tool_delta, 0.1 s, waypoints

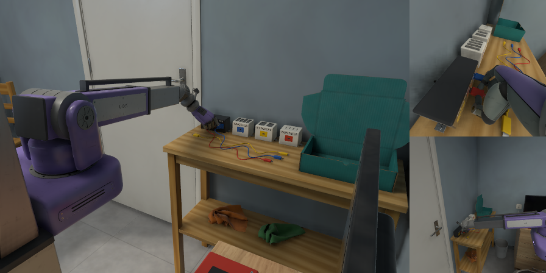R 24 504 1355, 17 89 43, 83 11 -55, 0, tips 14 35 104, 19 61 104, 7 33 70, -8 29 64, -17 30 57. Base. Camera 531, 0 38 93, 100 1 0

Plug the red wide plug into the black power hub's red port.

R504499506500511499501t506521486i504478485m500500500r500500498l501500500 B500500500
